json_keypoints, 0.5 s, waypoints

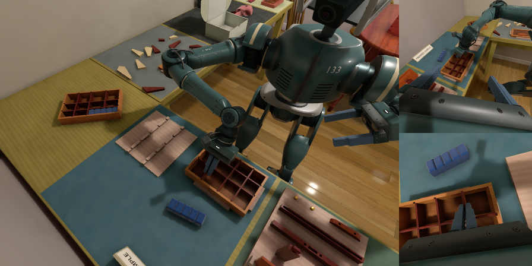R 503 -168 38, 50 -8 -86, -17 -99 0, 4. L 344 101 258, 29 -82 -50, -94 -15 -29, 110. Base. Camera 809 -58 655, -55 -27 -79, -48 88 3
{"right": {"points": [442.8, -157.6, 141.1, 505.2, -155.8, 38.0, 501.2, -179.5, 37.9]}, "left": {"points": [309.4, 199.4, 317.5, 282.5, 91.4, 238.5, 405.2, 111.2, 276.7]}, "base": [0.0, 0.0, 0.000]}

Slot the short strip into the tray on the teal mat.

{"right": {"points": [442.1, -157.0, 127.5, 504.0, -157.3, 24.3, 500.7, -177.0, 24.3]}, "left": {"points": [309.8, 199.5, 317.4, 282.9, 91.5, 238.4, 405.6, 111.3, 276.6]}, "base": [-0.2, 0.1, 0.000]}
